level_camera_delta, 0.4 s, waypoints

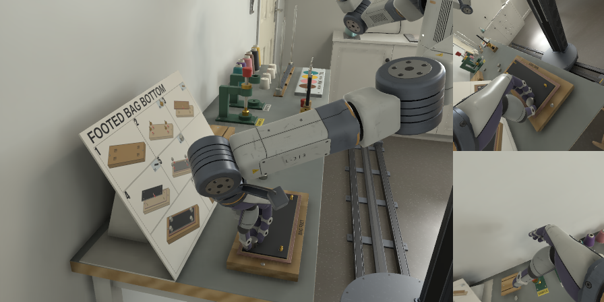R 119 56 1393, -53 57 -62, -71 11 70, 96, tips 15 -12 123, 21 106 124, 4 106 125, -13 107 122, -28 104 102. L 54 474 610, -2 100 1, -57 0 -82, 14, tips 15 -33 124, 23 -63 125, 6 -63 125, -10 -43 56, -22 -42 51. Base. Camera 515, 1 43 90, 100 -2 0

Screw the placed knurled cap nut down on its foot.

R500500500500500500500 L501498500499519498486t499487496i499507499m500506498r500500500l501501500 B500500500
